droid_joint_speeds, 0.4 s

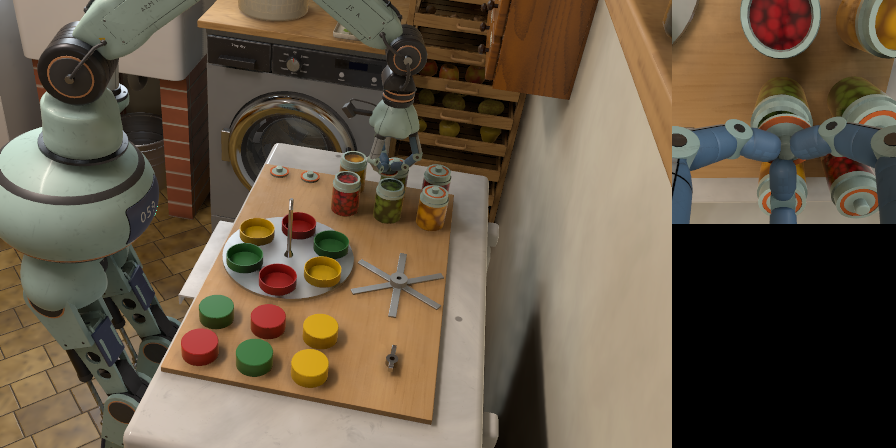R joints -12 39 84 -1 53 -48, 560 118 128, -1 1 -100, 50 87 0, 10, tips 0 -11 132, 12 7 132, -12 6 132. Torso joints 314. Base. Camera 632 -1138 885, -11 80 -59, 98 18 8

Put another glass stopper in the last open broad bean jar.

[0.03, 0.07, -0.11, 0.00, 0.04, -0.03, 1.00, 0.000, 0.000, 0.000, 0.000, 0.000, 0.000, 0.000, 0.000, 0.000, 0.000, 0.000, 0.000, 0.000]
